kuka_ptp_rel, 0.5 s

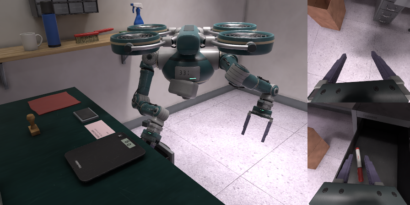R joints 30 14 -40 89 -12 -84 -111, 477 -184 64, 63 -33 -70, -51 -86 -5, 36. L joints 93 -2 120 125 -65 -93 26, 262 317 89, 41 -30 -86, -47 -88 9, 80. Torso joints 285. Camera 1268 18 715, -90 -15 -42, -15 99 -3

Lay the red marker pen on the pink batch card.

R: PTP_REL {A1 -2.20, A2 3.17, A3 -2.77, A4 -4.48, A5 2.19, A6 10.92, A7 -3.21}
L: PTP_REL {A1 0.03, A2 0.02, A3 -0.05, A4 -0.11, A5 -0.03, A6 0.03, A7 0.09}
